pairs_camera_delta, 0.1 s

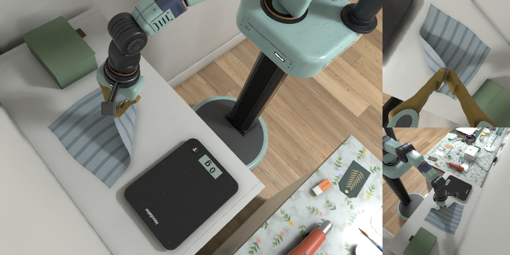R -169 -43 714, -28 50 82, -87 -49 0, 2. Camera 728, 11 -41 -90

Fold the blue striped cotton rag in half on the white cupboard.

position x=-30 y=-20 z=-6 rotation rx=-3.8 ry=-0.1 rz=+8.4 grip=+4
